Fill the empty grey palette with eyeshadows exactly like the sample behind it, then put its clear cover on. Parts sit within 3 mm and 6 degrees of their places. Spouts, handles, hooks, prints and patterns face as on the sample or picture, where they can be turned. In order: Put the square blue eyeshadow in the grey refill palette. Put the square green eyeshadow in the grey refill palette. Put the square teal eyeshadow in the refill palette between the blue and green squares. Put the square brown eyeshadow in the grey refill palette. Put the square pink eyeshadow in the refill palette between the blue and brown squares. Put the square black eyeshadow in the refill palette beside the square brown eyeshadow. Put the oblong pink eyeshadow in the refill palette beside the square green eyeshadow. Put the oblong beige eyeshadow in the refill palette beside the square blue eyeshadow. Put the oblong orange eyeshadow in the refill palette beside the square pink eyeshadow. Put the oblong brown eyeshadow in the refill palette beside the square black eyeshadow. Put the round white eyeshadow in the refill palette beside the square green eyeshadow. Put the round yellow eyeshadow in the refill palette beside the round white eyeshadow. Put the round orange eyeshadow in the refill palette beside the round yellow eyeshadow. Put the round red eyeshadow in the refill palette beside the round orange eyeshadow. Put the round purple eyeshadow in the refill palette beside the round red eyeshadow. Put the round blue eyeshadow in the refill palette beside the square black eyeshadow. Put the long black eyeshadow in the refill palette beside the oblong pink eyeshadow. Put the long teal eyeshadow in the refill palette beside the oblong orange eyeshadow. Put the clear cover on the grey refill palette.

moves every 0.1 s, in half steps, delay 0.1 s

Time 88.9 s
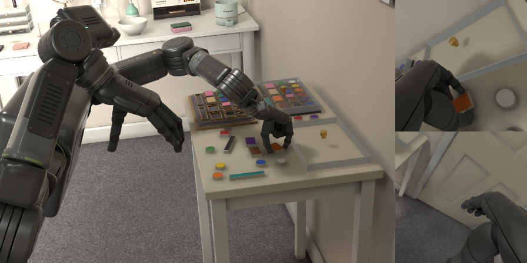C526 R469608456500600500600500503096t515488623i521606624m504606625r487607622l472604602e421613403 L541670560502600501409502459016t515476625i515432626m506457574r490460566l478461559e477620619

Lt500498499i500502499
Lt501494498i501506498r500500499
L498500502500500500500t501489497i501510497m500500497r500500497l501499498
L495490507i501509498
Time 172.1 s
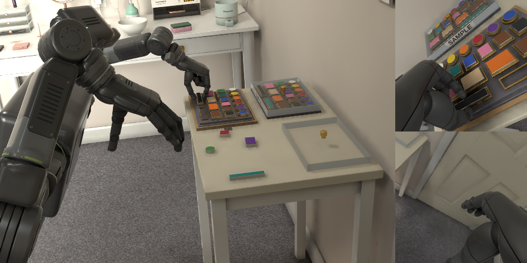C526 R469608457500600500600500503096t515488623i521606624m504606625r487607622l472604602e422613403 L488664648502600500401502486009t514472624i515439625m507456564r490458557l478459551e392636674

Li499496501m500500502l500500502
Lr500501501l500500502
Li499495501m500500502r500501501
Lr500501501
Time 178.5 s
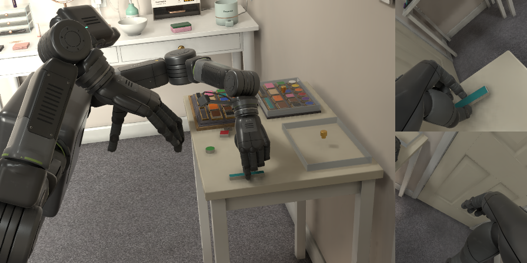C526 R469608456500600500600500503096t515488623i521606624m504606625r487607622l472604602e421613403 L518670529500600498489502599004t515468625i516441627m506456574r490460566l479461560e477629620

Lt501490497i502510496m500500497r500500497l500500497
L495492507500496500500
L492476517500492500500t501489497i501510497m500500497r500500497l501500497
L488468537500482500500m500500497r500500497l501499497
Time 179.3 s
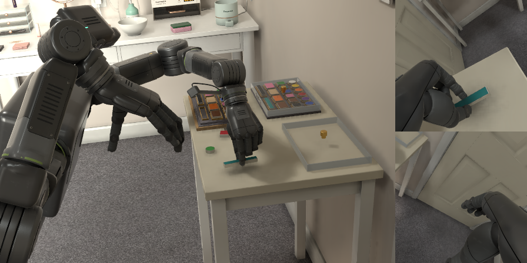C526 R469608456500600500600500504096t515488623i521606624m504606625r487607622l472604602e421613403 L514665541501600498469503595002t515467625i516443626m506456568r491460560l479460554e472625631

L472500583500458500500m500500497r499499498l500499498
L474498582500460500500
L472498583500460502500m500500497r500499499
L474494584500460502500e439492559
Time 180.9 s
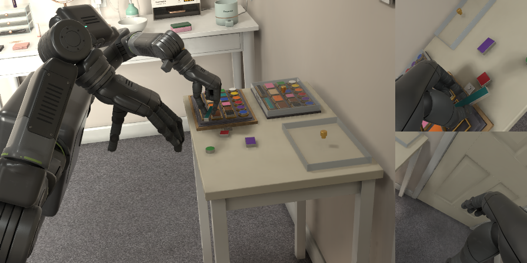C526 R469608456500600500600500503096t515488623i521606624m504606625r487607622l472604602e421613403 L495658603502600499401502515003t515467625i516443626m506455563r490458556l478458551e425624670

L474504582502460500500
L478512568502466500500
L484524548502478500500
L491526525500490500500
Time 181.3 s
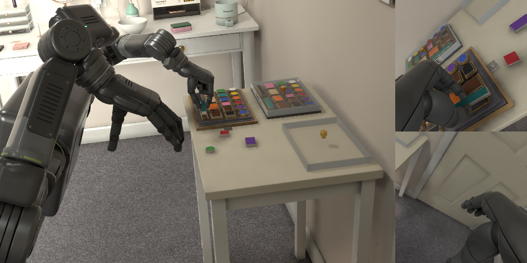C526 R469608456500600500600500503096t515488623i521606624m504606625r487607622l472604602e421613403 L491660617503600500400503491003t515467625i516443626m506455563r490458556l478458551e414628673

L495516509
hold
hold
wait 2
L500498500
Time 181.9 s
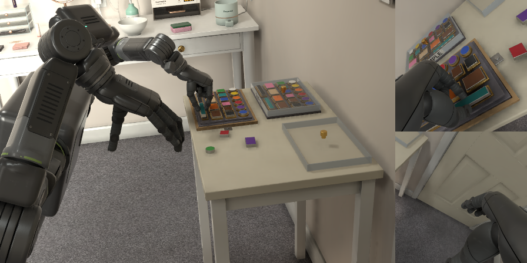C526 R469608456500600500600500503096t515488623i521606624m504606625r487607622l472604602e421613403 L490663619502600500401502488003t515467625i516443626m506455563r490458556l478458551e411629673

L500498498
hold
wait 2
L500500502500498500500
L502504504500496500500
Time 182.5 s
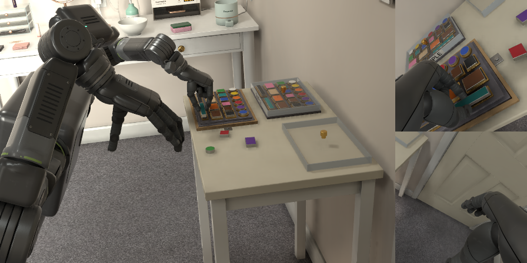C526 R469608456500600500600500503096t515488623i521606624m504606625r487607622l472604602e421613403 L491663619502600500401502488003t515467625i516443626m506455563r490458556l478458551e411629673

L502508504
L500508502
L498504500500498500500
hold
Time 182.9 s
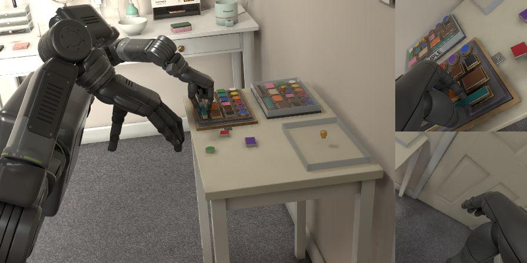C526 R469608456500600500600500503096t515488623i521606624m504606625r487607622l472604602e421613403 L491664620502600500401502487003t515467625i516443626m506455563r490458556l478458551e411630673

hold
hold
Lt501495499i501505499
Lt501500500i500501500
L498498500t500501500i500499500
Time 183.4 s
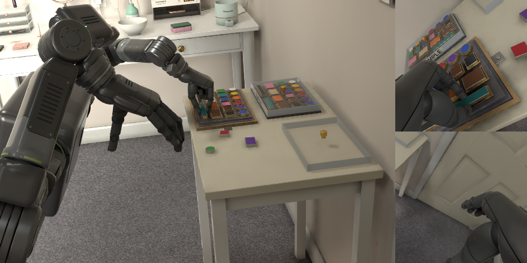C526 R469608456500600500600500503096t515488623i521606624m504606625r487607622l472604602e421613403 L491664620502600500401502486003t515467625i516442626m506455563r490458556l478458551e411630673

Lt500502500i500499500
Lt500502500i500498500
Lt500502500i500497500
Lt500503499i499494499m500501504r500500503l500500502
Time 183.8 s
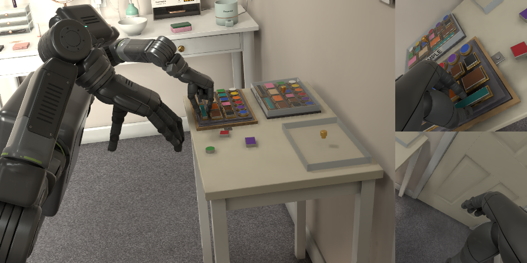C526 R469608456500600500600500503096t515488623i521606624m504606625r487607622l472604602e421613403 L491664620502600500401502486007t515470625i516441626m506455563r490458556l478458551e411630673

Lt500501499i499496499r500501504l500501503
Lt500499500m500501508r500502507l501502506
Lm500500505
Lm500499504r500500504l500500503
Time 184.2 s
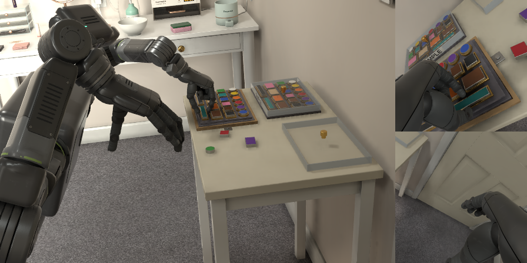C526 R469608456500600500600500503096t515488623i521606624m504606625r487607622l472604602e421613403 L491664620502600500401502486010t515471624i515437625m507456567r490459560l478460554e411630673

Lm500500502r500500502l500500502
Lm500500502r500500502l500500502
Lm500500502
Lm500500502r500500501
Ll500501501
L498492500
L500484498
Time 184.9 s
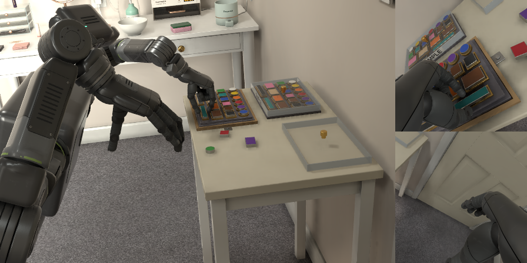C526 R469608456500600500600500503096t515488623i521606624m504606625r487607622l472604602e421613403 L491664620502600500401502486009t515470625i515437625m507456574r490460565l479461559e411630673

L513474489
L529472479e547474491
L557476460e577462479
L579482447500500502500e600458467
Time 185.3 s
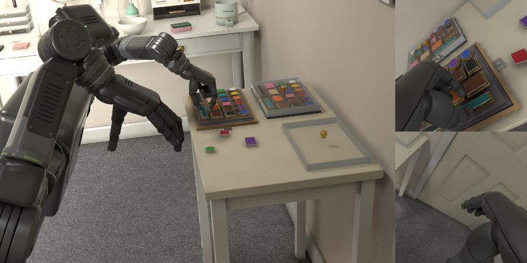C526 R469608457500600500600500503096t515488623i521606624m504606625r487607622l472604602e421613403 L494661618502600500401502486009t515470625i515436625m507456574r490460566l478461560e415627672

L592486434e614462457
L596490433e611468449
L597488431500502498500e606470440
L597488431e596474437
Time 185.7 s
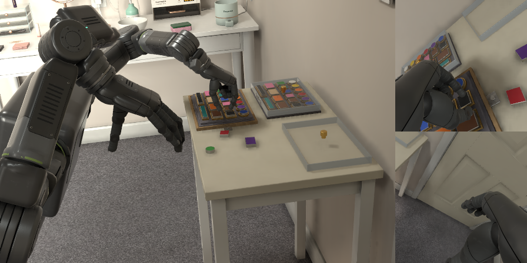C526 R469608456500600500600500503096t515488623i521606624m504606625r487607622l472604602e421613403 L510659607500600500401500486009t515470625i515436625m507456574r490460566l478461560e435620665

L597490431e593480430
L596490433500500500500e590482422
L596488433e582486419
L598488433e579488411
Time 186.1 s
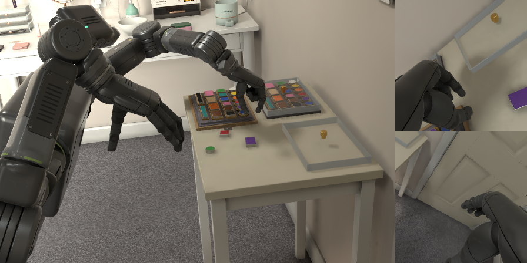C526 R469608456500600500600500503096t515488623i521606624m504606625r487607622l472604602e421613403 L529657593501600500401501487009t515470625i515436625m507456574r490460566l478461560e454615651

L596488433
L596490435
L596490435
L596490435
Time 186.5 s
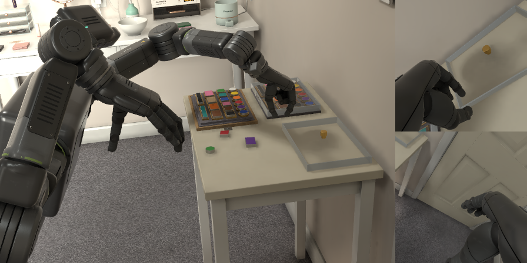C526 R469608456500600500600500503096t515488623i521606624m504606625r487607622l472604602e421613403 L548655580500600500401500487009t515470625i515436625m507456574r490460566l478461560e468614634

L594490437
L587496442
L565508457500502498500
L539520474
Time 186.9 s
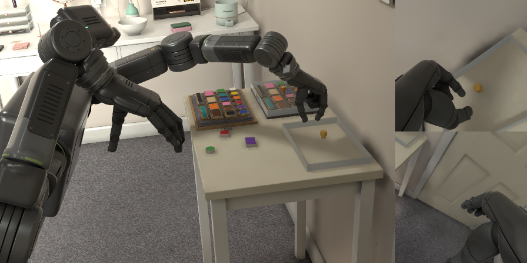C526 R469608456500600500600500503096t515488623i521606624m504606625r487607622l472604602e421613403 L566654567500600500401500487009t515470625i515436625m507456574r490460566l478461560e478615611

L517516492
hold
hold
hold
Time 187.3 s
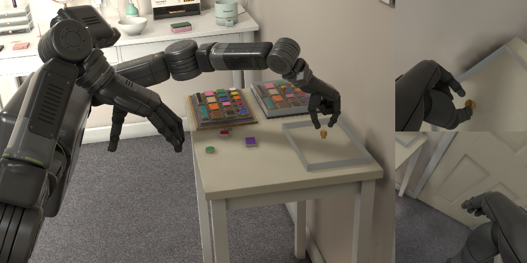C526 R469608456500600500600500503096t515488623i521606624m504606625r487607622l472604602e421613403 L572657564500600500401500488009t515470625i515436625m507456574r490460566l478461560e480618602

hold
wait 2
L498498504
hold
L498498504
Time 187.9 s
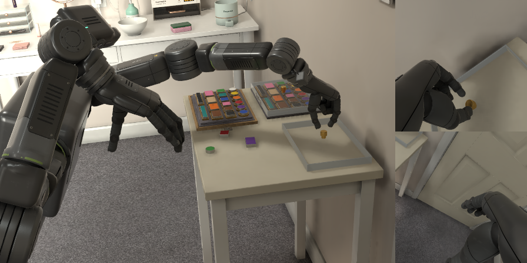C526 R469608456500600500600500503096t515488623i521606624m504606625r487607622l472604602e421613403 L572657564500600500401500488009t515470625i515436625m507456574r490460566l478461560e480618602

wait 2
Lt500501500i500498500m499500501
Lt500510501i500488502m499500511
Lt500525502i503474502m498486535
Lt500532500i506466500m499463547
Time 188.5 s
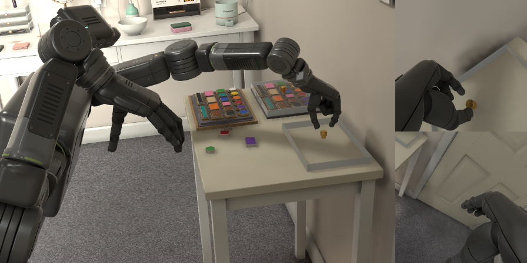C526 R469608456500600500600500503096t515488623i521606624m504606625r487607622l472604602e421613403 L572657564500600500401500488017t515475625i515429627m506457581r490460566l478461560e480618603

Lt500532497i506474498m498443537
Li506483496m502457516
Lm502474502
Lm502488500
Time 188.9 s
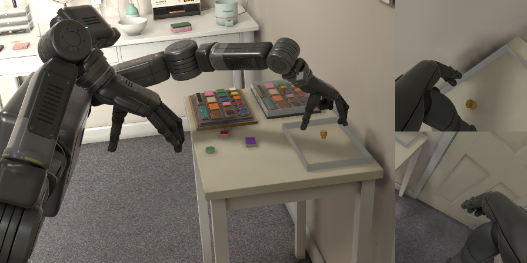C526 R469608456500600500600500503096t515488623i521606624m504606625r487607622l472604602e421613403 L572657564500600500401500488095t515510624i522398625m505403626r490460566l478461560e480618603

hold
Lt500498501i501501500m500504500
L496502502t500493501i500506500m500511500
L496506502t500489501i500509499m500511499e502500496
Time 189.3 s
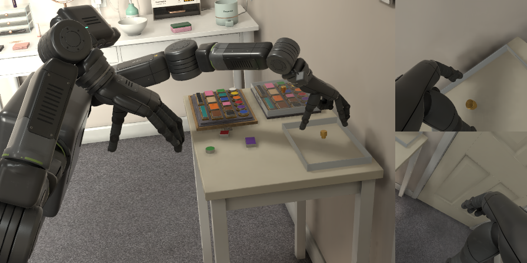C526 R469608456500600500600500503096t515488623i521606624m504606625r487607622l472604602e421613403 L572657564500600500401500488096t515511623i524401626m506398626r490460566l478461560e480618603

L496512502t500487501m500511500e502502498
L498512502498498500500i500508499m500512500e502502496
L498514502i500511500m500512500
L498512502t500497498i500513500m500512500
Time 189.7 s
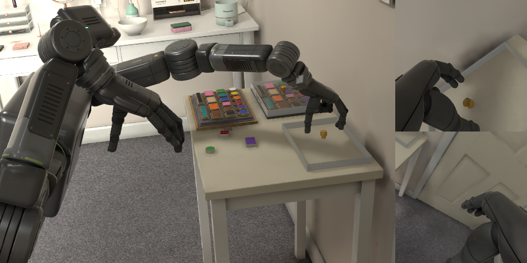C526 R469608456500600500600500503096t515488623i521606624m504606625r487607622l472604602e421613403 L572659564500600500401500487069t515496626i523411625m506413625r490460566l478461560e480618603

L496512502t500493499i500512500m500512500
L496512502t500490500i500512500m500512500
L498512504500500502500t500489500i500505500m500505500
L498510504t500489500i500504500m500504500
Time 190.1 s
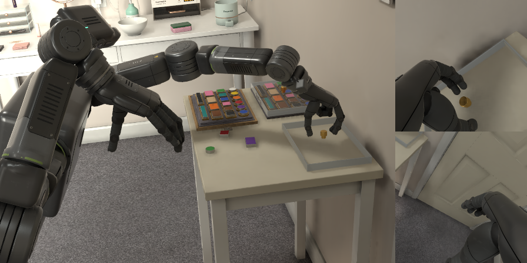C526 R469608456500600500600500503096t515488623i521606624m504606625r487607622l472604602e421613403 L572662564500600500401500487046t515489625i523427625m506428625r490460566l478461560e480619604

L498508502t500489500i500503500
L496506500t500499500m500503500
Lt501495499i500506499m500504499r500500498l501499498
L498500502t500497500i500501500m500500499r500500501l501500500
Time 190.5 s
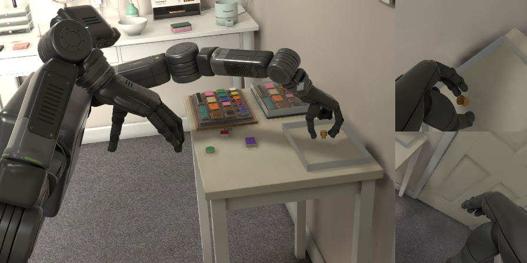C526 R469608456500600500600500503096t515488623i521606624m504606625r487607622l472604602e421613403 L572664564499600500401499487034t515480625i523431625m506431625r490460565l478461560e480620604

Lt500495499m500501499r499500500
Lt500499501m500498501r500500501l500500501
hold
Lt500496500i500504500m500504500
Lt500494500m500505500
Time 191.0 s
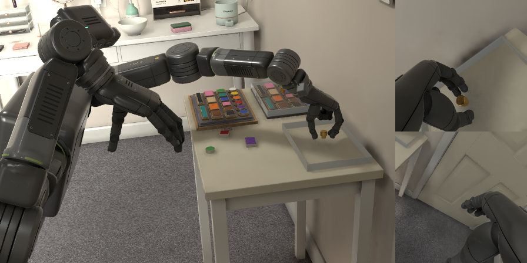C526 R469608456500600500600500503096t515488623i521606624m504606625r487607622l472604602e421613403 L572664564499600500401499487030t515476625i523431625m506431625r490460566l479461560e480621604

Lt500493500i500504500m500505500
Lt500495500i500504500m500505500
Lt500495500i500504500m500505500
Lt500495500i500505500m500505500
